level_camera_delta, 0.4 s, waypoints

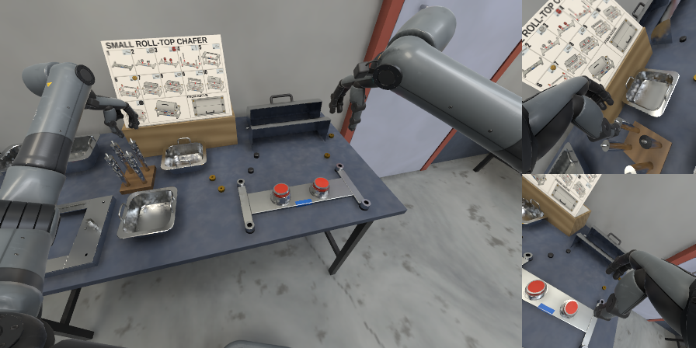R 219 278 487, 0 100 1, -21 -1 98, 69, tips 17 4 124, 27 89 125, 6 89 125, -13 40 66. L -449 386 587, -1 100 0, -29 -1 -96, 38, tips 17 -21 123, 26 -75 124, 6 -75 124, -13 -40 66. Base. Camera 603, 0 71 70, 100 0 0

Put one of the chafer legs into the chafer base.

R500500500500500500499t500501500i500500500m500500500r500500500 L489520503500499501506t500504500i500498501m500499500r500500501 B500500500
